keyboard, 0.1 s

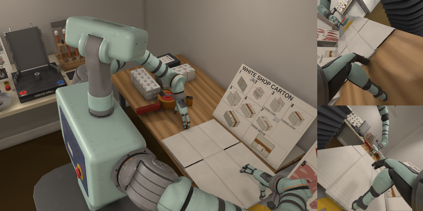R 347 921 651, -16 95 27, -47 -31 82, 81, tips 13 -19 99, 18 97 100, 3 98 101. L 106 977 1073, -7 99 13, -49 -14 86, 81, tips 13 13 102, 18 -92 103, 3 -92 104. Base. Camera 997, 0 64 77, 100 0 0

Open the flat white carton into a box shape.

R> d1 f4 s3 L> w1
